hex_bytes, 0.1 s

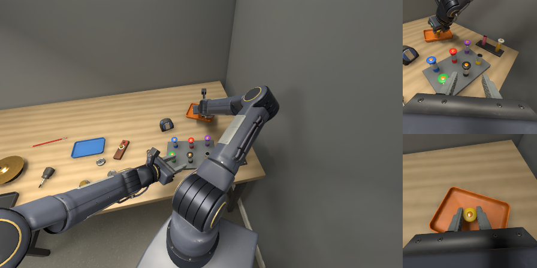R -2 716 756, -12 71 69, 99 0 17, 28. L -94 621 351, 57 54 62, 73 0 -68, 54. Camera 1549, 0 78 62, 100 0 0

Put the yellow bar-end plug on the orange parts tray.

7F480980C800800800FFF7F48017FF80080080082D
